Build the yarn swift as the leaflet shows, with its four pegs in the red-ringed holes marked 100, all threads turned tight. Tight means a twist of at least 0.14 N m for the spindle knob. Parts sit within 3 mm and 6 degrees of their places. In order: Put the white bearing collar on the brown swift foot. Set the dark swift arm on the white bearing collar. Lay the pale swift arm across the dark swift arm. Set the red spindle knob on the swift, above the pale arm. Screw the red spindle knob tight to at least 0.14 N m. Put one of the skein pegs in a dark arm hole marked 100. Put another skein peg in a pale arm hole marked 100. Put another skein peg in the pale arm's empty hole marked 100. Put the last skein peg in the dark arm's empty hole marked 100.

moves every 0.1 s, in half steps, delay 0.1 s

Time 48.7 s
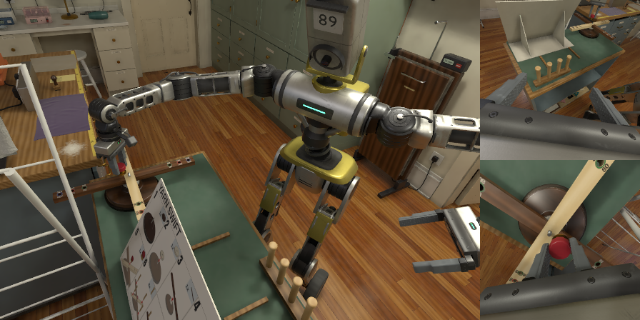C539 R414663432501600500476500403034e456614490 L597626342414549515521507597110e685592393

R521506522499500502500
R516512515
R508518506
R502518501
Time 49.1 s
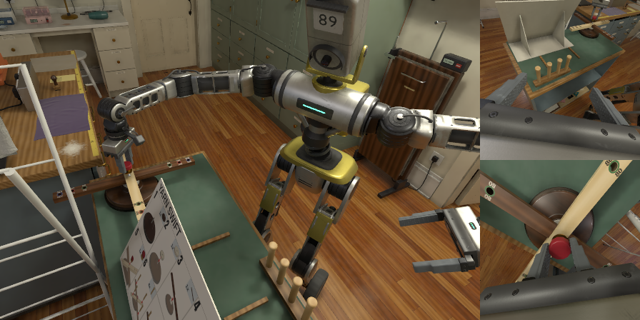C539 R417664436500600500477500403034e456615496 L597625342414549515521507597110e685592393

R500520500
R500518500
hold
hold
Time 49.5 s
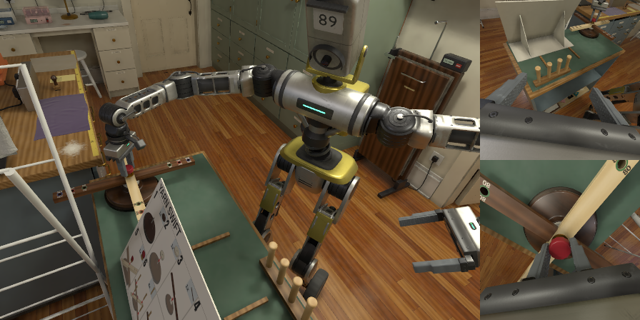C539 R417668436500600500476500403034e456616496 L597625342414549515521507597110e685592393

R498502499500546500500
R498502499500592500500
R498502499499612502500
R500502500500614500500
